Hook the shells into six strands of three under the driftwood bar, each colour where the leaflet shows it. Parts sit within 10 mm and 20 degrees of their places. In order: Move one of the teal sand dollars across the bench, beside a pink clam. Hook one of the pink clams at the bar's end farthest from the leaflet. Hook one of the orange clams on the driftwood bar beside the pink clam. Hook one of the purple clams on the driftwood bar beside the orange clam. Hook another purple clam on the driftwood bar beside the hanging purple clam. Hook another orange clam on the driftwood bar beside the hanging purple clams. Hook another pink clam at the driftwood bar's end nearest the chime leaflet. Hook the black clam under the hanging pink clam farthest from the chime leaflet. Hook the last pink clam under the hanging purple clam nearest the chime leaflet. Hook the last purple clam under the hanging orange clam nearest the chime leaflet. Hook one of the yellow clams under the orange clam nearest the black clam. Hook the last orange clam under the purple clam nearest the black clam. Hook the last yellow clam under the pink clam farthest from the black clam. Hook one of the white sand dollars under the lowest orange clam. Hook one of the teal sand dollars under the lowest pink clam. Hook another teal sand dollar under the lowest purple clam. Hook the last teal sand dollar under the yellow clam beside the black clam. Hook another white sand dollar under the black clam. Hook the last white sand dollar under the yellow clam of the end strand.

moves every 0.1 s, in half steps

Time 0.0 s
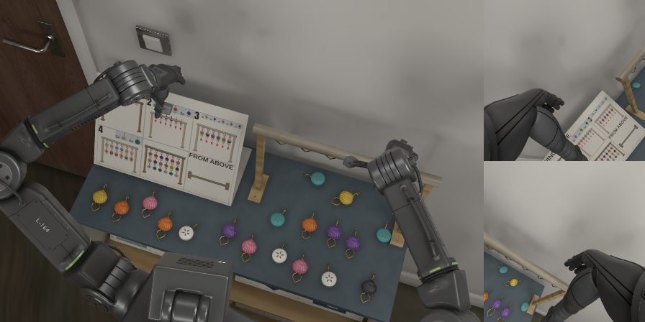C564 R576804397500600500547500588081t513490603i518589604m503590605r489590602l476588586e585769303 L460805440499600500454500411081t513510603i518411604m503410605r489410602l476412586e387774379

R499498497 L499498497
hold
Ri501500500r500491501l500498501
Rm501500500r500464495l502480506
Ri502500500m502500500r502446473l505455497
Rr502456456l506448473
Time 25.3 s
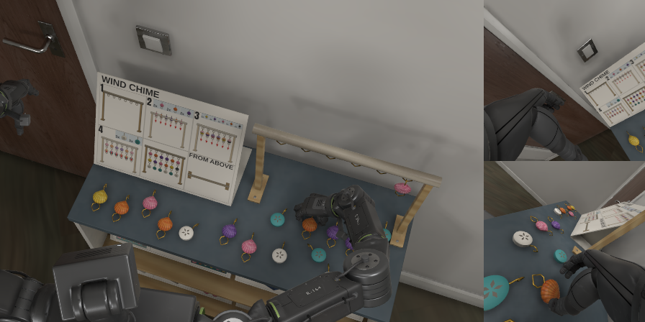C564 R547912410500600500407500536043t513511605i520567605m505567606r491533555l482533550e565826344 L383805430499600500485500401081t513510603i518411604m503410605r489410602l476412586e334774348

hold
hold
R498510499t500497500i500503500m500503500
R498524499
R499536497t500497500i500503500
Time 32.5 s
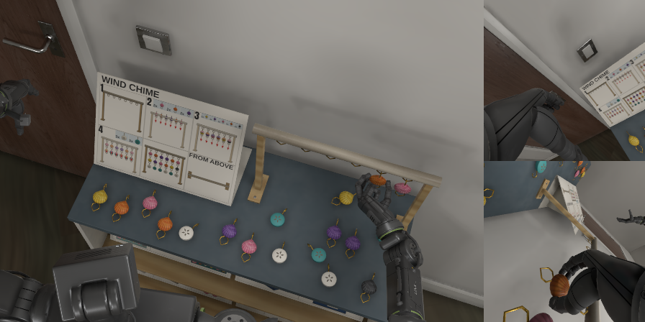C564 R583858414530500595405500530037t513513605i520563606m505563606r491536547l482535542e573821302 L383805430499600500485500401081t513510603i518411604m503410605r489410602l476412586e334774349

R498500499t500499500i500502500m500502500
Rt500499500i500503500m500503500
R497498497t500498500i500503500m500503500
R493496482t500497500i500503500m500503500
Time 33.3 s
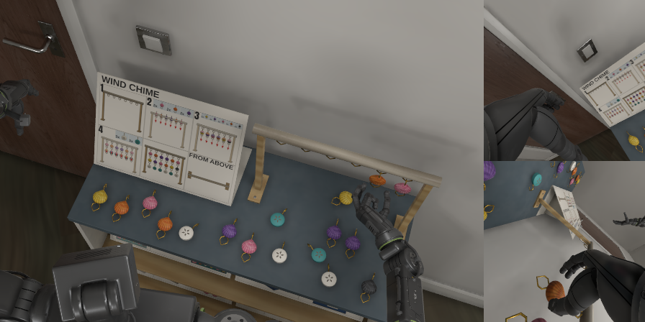C564 R581861407527506596404500527044t513511605i520568606m505567605r492533551l482534546e572819298 L383804430499600500485500401081t513510603i518411604m503410605r489410602l476412586e334774349

R508566462462484512500l500500503
R510580478457484514500
R506586496454486515500r500500502
R499588513452490514500l501500501
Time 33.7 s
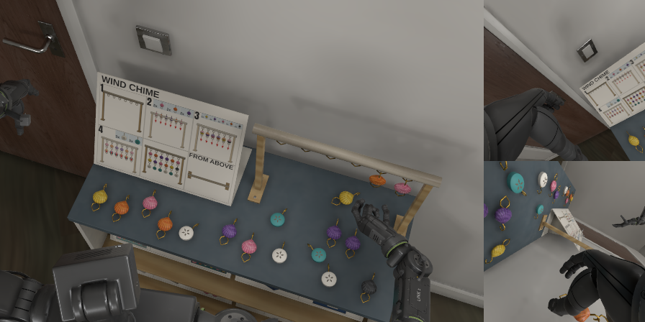C564 R582875404517530594402498518044t513511605i520568606m505567605r491534555l481533549e573820301 L383805430499600500485500401081t513510603i518411604m503410605r489410602l476412586e334774349

R496586524450494513500
R489584535450498513500
R487584540450500513500l500500501e499528581
R481582542451502511500
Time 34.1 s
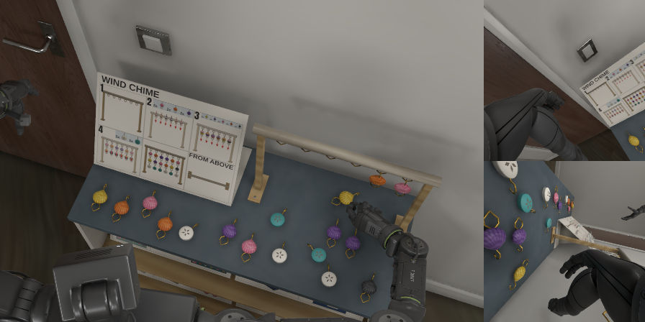C564 R580890409511556582402495517044t513511605i520568606m505567605r491533555l482533549e573825312 L383805430499600500485500401081t513510603i518411604m503410605r489410602l476412586e334774349

R480580541449504511500
R476582529450506509500
R475582513450508509500
R479572484450508509500
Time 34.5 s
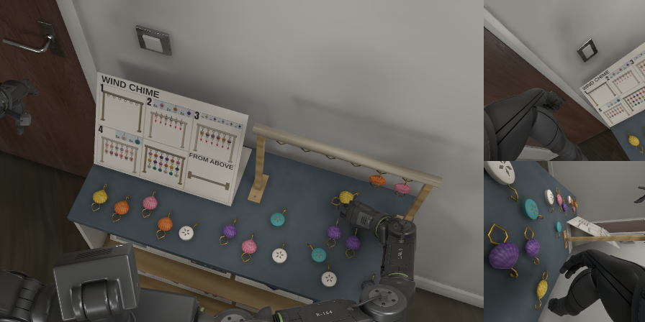C564 R576905413510577563402495521044t513511605i520568606m505567605r491533556l482533550e571829326 L383805430499600500485500401081t513510603i518411604m503410605r489410602l476412586e334774348

R485558454450510509500
R493540431451510507500
R499524423453512508500
R502510431456510507500
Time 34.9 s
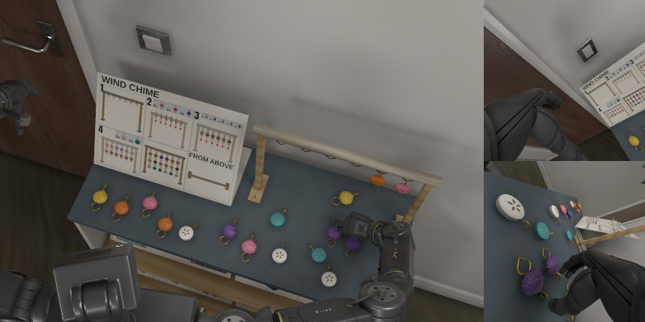C564 R575912402509592539404497528044t513511605i520568606m505567605r491533556l482533550e571828327 L383804430499600500485500401081t513510603i518411604m503410605r489410602l476412586e334774348

R505502445463510505500
R504500467474506504500
R501498483
hold
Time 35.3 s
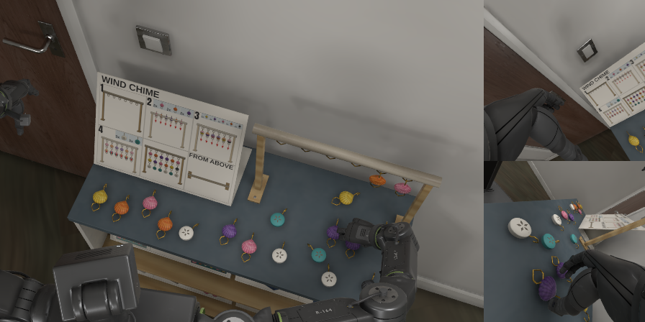C564 R576913396508596525405500532044t513511605i520568606m505567605r491533556l482533550e571827326 L383805430499600500485500401081t513510603i518411604m503410605r489410602l476412586e334774348

hold
hold
hold
R498510499t500497500i500503500m500504500
R498522499
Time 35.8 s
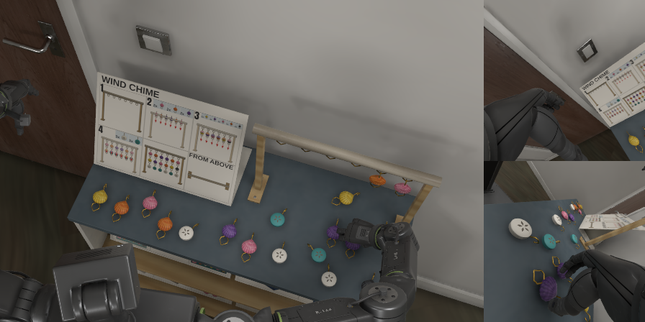C564 R576914396508597525405500532046t512510605i520569606m505569605r491533556l482533550e571827326 L383805430499600500485500401081t513510603i518411604m503410605r489410602l476412586e334774348

R498534499m500503500
R501536498
R499528497
hold
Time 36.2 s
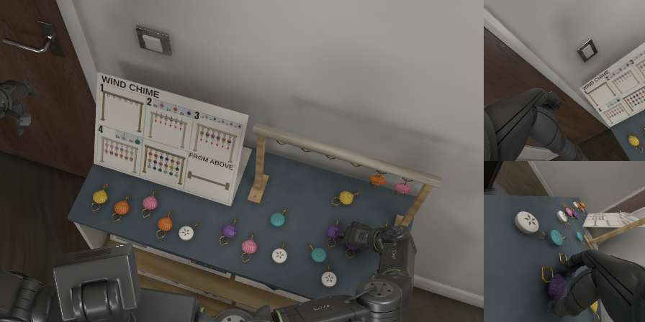C564 R576919396508597525405500532049t512509605i520570606m505571605r491533556l482533550e570830329 L383805430499600500485500401081t513510603i518411604m503410605r489410602l476412586e334774348

R498504499501500498500
hold
hold
hold
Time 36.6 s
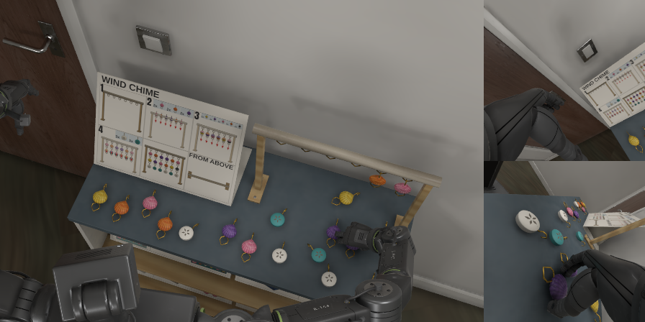C564 R576920396508597525405500532049t512509605i520570606m505571605r491533556l482533550e570830329 L383805430499600500485500401081t513510603i518411604m503410605r489410602l476412586e334774348

R501502498t500506500i500495500m500495500
R501506498t500511500i500489500m500489500
Rt500512500i500488500m500488500
R499504497498500499500t500505500i500494500m500495500
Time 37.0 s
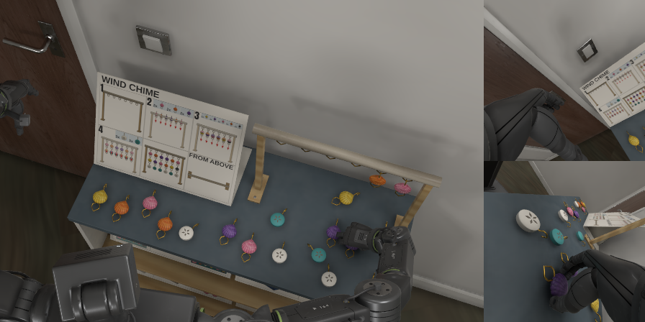C564 R576920396508596525405500532036t512515605i520564606m505563606r491533556l482533550e570831330 L383805430500600500485500401081t513510603i518411604m503410605r489410602l476412586e334774348

Rt500505499i499498499m500499499r500500499
R501504498t501511497i499496498m500497498r500500498l500500498
Rt502515497i499494499m500495498r500500497l501500498
R501500498
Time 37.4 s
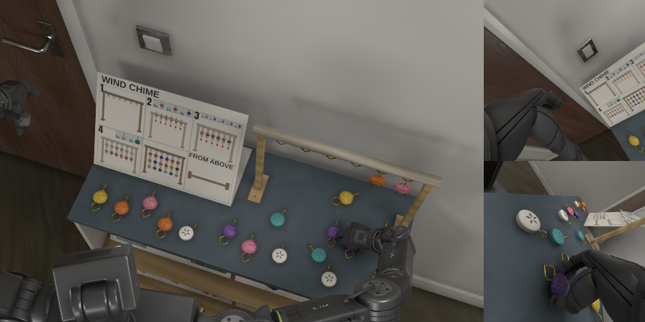C564 R576920396508597524405500532035t513517604i520565605m505564605r492533553l482533548e570831330 L383805430500600500485500401081t513510603i518411604m503410605r489410602l476412586e334774349

R501488498t501514497i500491499m500492498r500500498l501500498
R500476500503500499500r500500498
R503466508511496500500r500500498l500500498
R506462516521490503500r500500498l500500498
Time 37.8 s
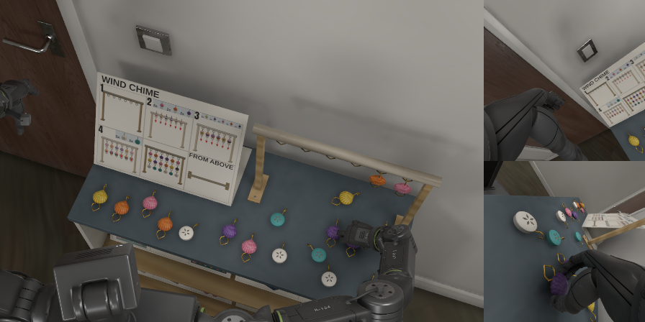C564 R577917397508596527405499531035t513516604i521564605m506563605r492533551l482533546e571829328 L383805430499600500485500401081t513510603i518411604m503410605r489410602l476412586e334774348

R508458526531484505500t500509498i499494499m499495499r500500498
R511456535539480506500r500500498l500500498
R509454543544478504500r500501498
R506454546547478503500l500501498
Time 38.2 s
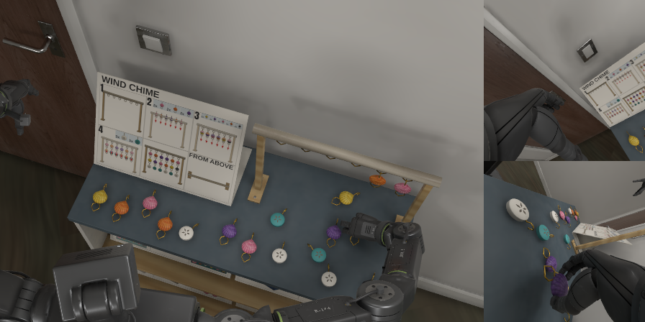C564 R578909404501588547402491518035t512516604i520564605m505563605r492534549l482534544e570830328 L383805430499600500485500401081t513510603i518411604m503410605r489410602l476412586e334774348

R503452543547480503500
R500450539548480501500
R496444533550482500500t501512498i499493499r500501499l500501500e498502505
R491442526550484500500t501511498i499494499
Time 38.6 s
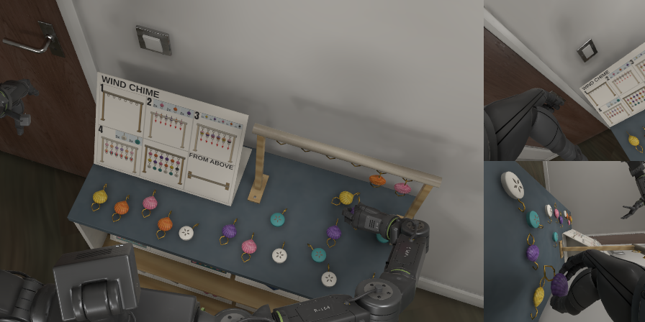C564 R578901411493572569401487504035t512516604i520563605m505563605r492535548l482535543e570832330 L383804430499600500485500401081t513510603i518411604m503410605r489410602l476412586e334774348

R487438519551488498500m501496499
R484436511549490498500t501512498m501495499r500501499
R481434503550492496500t502514498i499493499m500494499
R480434496550494496500t502515497i499492499
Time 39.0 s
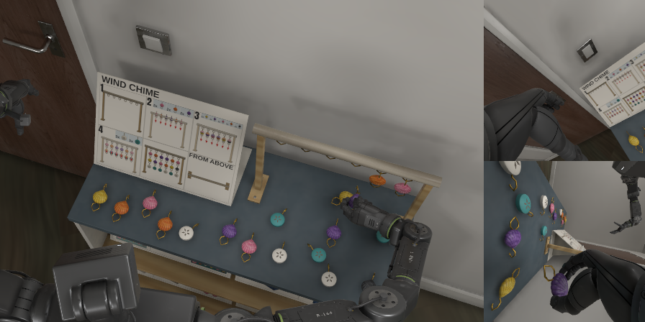C564 R576891414490553584401488496035t512516604i520564605m505563605r492535547l482535543e571831325 L383805430499600500485500401081t513510603i518411604m503410605r489410602l476412586e334774348

R480434491553498495500m500493498
R479436488551502494500
R478436486551508494500
R476436485549512493500
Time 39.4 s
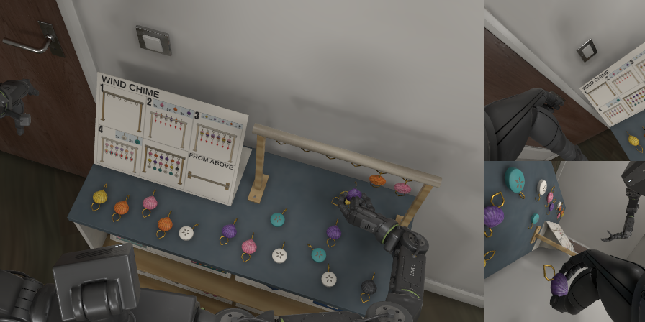C564 R572878412493524597400493494034t513516604i520564605m505563605r492536547l482535543e573828317 L383805430499600500485500401081t513510603i518411604m503410605r489410602l476412586e334774348

R476436485548516491500
R476436485546520490500
R476436485542526490500
R475436487539530491500
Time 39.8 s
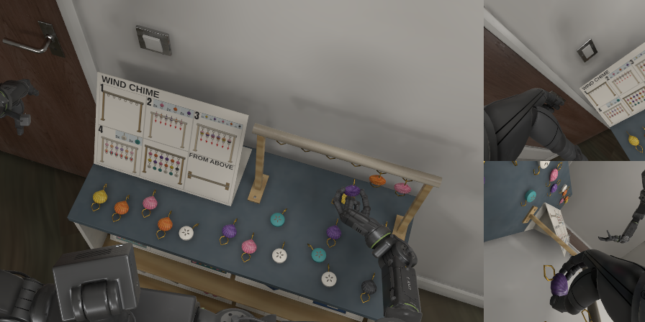C564 R569867410506499600400499506034t513516604i520564605m505563605r492536547l482535543e573824308 L383805430499600500485500401081t513510603i518411604m503410605r489410602l476412586e334774349

R476436494536534492500
R478440499536536492500
R482450505530534491500
R487464510525530493500
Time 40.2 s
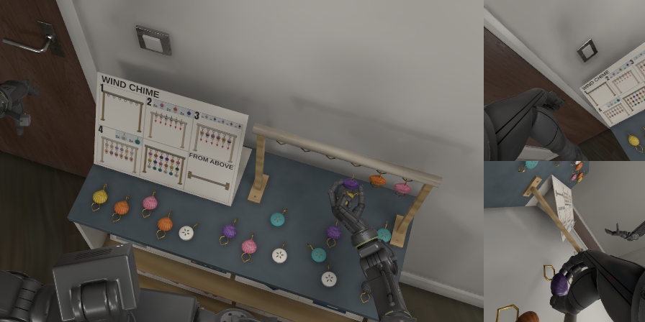C564 R566857411525479595403500525034t513516604i520564605m505563605r492536547l482535543e573821302 L383805430499600500485500401081t513510603i518411604m503410605r489410602l476412586e334774349

R492478508515520496500
hold
hold
R499498497502502501500
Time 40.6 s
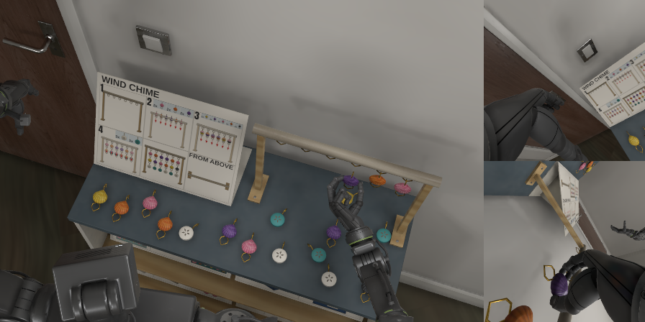C564 R566855411530475592405500531034t513516604i520564605m505563605r492536547l482535543e573821303 L383805430499600500485500401081t513510603i518411604m503410605r489410602l476412586e334774349

R499498497
hold
Rt500514497
R500498504501498498500
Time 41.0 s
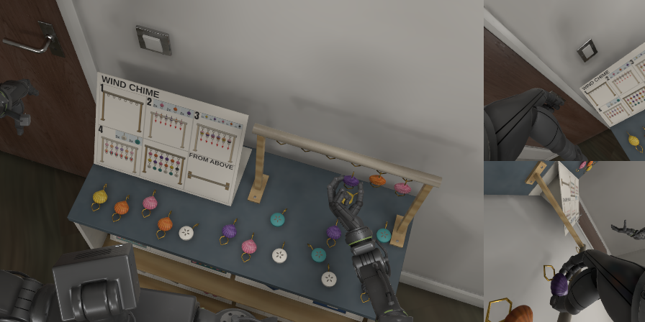C564 R566855411531474592405499532034t512516604i520564605m505563605r492536547l482535543e573821303 L383805430499600500485500401081t513510603i518411604m503410605r489410602l476412586e334774349

R504498515503496497500
R507498523503494497500
R508498526
R507500523
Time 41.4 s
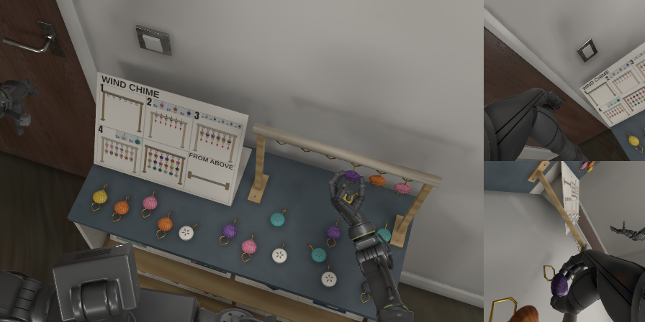C564 R567855415528473592404500529034t512516604i520563605m505563605r492536547l482535543e573823306 L383805430499600500485500401081t513510603i518411604m503410605r489410602l476412586e334774349

R506502516
R504506511
R501508507
R501510507
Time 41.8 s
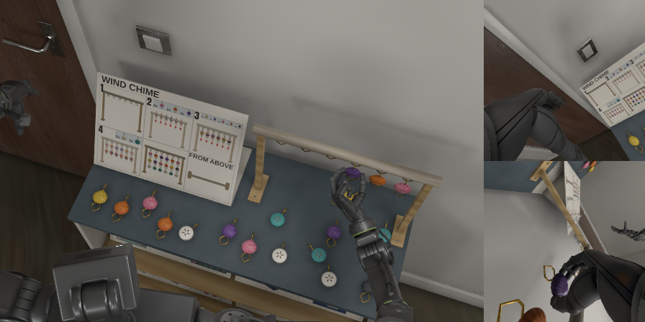C564 R568856418528473592404500529034t512516604i520563605m505563605r492536547l482535543e573824308 L383805430499600500485500401081t513510603i518411604m503410605r489410602l476412586e334774349

R501512503
R499510502
R498506499
hold
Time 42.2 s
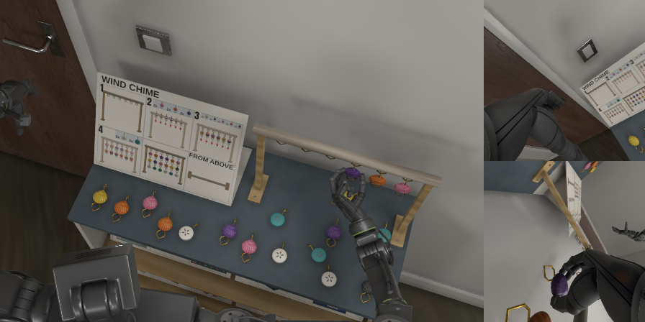C564 R568858418528473592404500529034t512516604i520563605m505563605r492536547l482535543e573825309 L383805430499600500485500401081t513510603i518411604m503410605r489410602l476412586e334774349

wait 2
R499500497t501507499i499496499m500497499
Rt500501500i500499500m500499500
Rt500499500i500501500m500501500
Rt500499500i500502500m500502500
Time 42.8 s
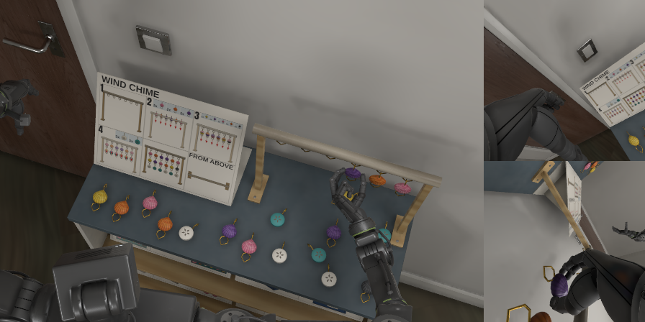C564 R568858418528473592404500529037t512514604i520564605m505563605r492536547l482535543e573825309 L383805430499600500485500401081t513510603i518411604m503410605r489410602l476412586e334774349

Rt500498500i500503500m500502500
R497500497t500498500i500503500m500503500
R495500482i500502500m500502500
R487502470r500498502l500500502
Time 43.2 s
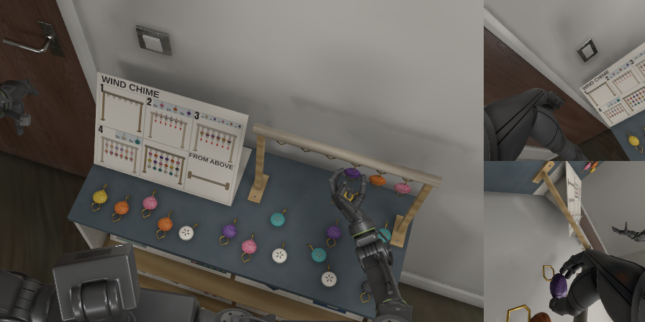C564 R568858417528473592404500529042t512513604i520567605m505567605r492536547l482535543e573825309 L383805430499600500485500401081t513510603i518411604m503410605r489410602l476412586e334774349

R475506472498504510500t501499500r500499505l500498504
R465510485494508519500r500499504l500499503
R452518499489512530500l501498504
R444526508486514537500i500499500r500500502l501499503
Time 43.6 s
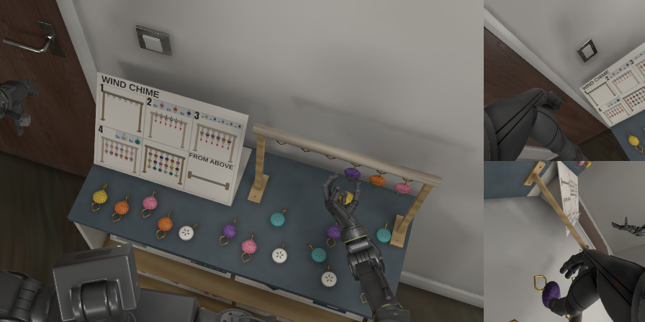C564 R563860414534478592406493533043t513512604i520568605m505567605r492534551l482534547e573824307 L383804430499600500485500401081t513510603i518411604m503410605r489410602l476412586e334774349

R442534512484516541500
R447542512481516542500r500500502
R456550511481516544500r500500502l500500501
R464554512481516544500
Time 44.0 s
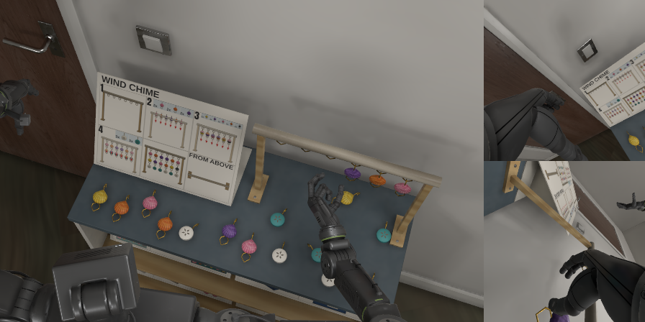C564 R555868417545497589413475543043t513512604i520567605m505567605r492534553l482533549e573827310 L383805430499600500485500401081t513510603i518411604m503410605r489410602l476412586e334774349

R475558513479516543500r500500502e497520536
R483560514479516543500e495522535
R492560514477516542500e495518537
R500562515477516542500e493524530
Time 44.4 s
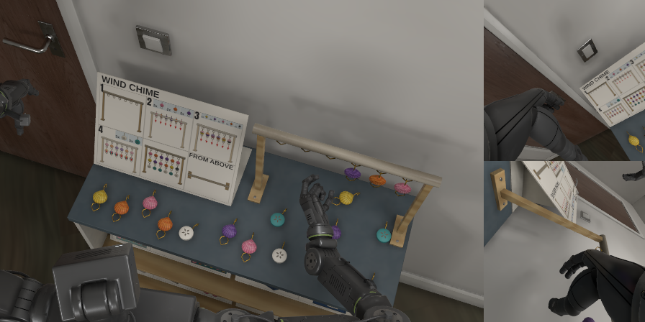C564 R552878419551520584426460554043t513512604i520567605m505567605r492534555l482533550e572831316 L383805430499600500485500401081t513510603i518411604m503410605r489410602l476412586e334774349

R506560516478516540500e494520528
R512562516477516542500
R517558516475514542500
R521558516473512541500
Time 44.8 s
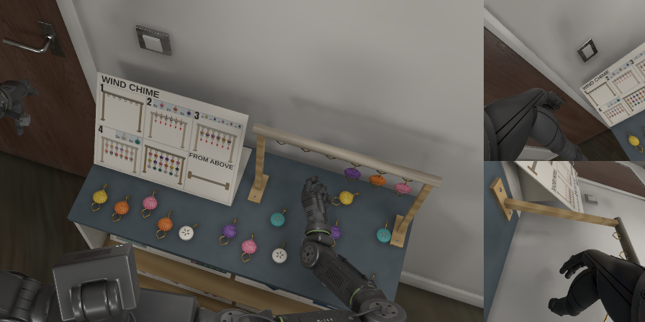C564 R554890422551543575442453566043t513512604i520567605m505567605r492534555l482533550e571834320 L383805430499600500485500401081t513510603i518411604m503410605r489410602l476412586e334774348

R526556516473512541500
R532554516471512540500
R535554515471510540500
R537552514470508539500
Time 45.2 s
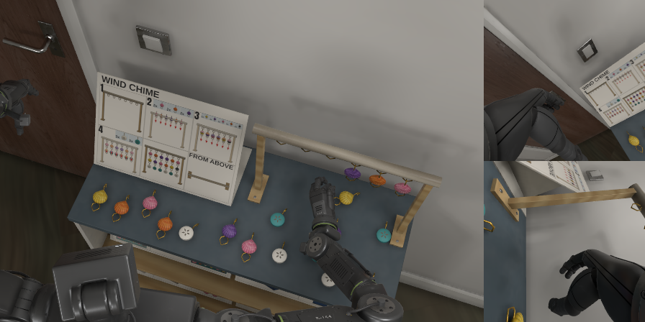C564 R558900425543565563457453577043t513512604i520567605m505567605r492534555l482533550e570836323 L383805430499600500485500401081t513510603i518411604m503410605r489410602l476412586e334774348

R542550514468506538500
R545548513466504537500
R547548508465500535500
R548546501464496532500
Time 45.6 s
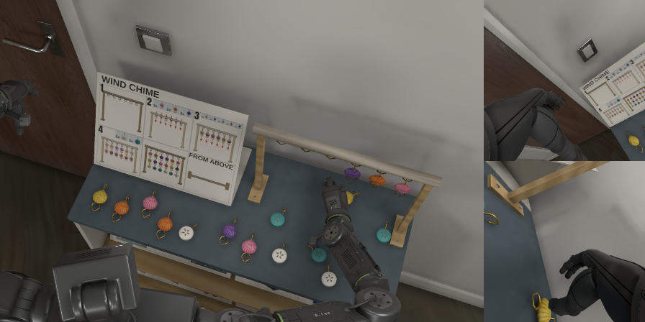C564 R565909427528583548468460586043t513512604i520567605m505567605r492534555l482533550e569837327 L383805430500600500485500401081t513510603i518411604m503410605r489410602l476412586e334774348

R543538482463492530500
R534530463461488529500
R518514445461484524500
R501502437461478520500
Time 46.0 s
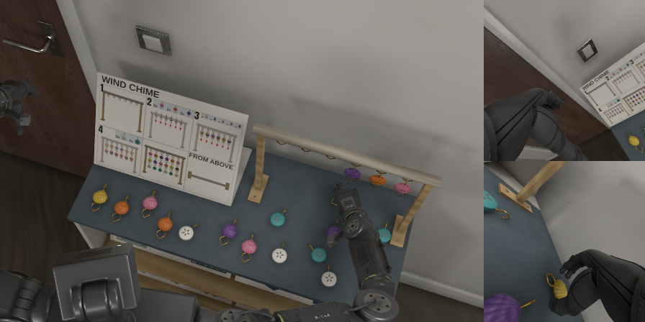C564 R570915422511595530468475591043t513512604i520567605m505567605r492534555l482533550e569840326 L383805430499600500485500401081t513510603i518411604m503410605r489410602l476412586e334774348

R489492436463470514500
R480488437467466510500
R476486439471460507500
R472486444472458503500
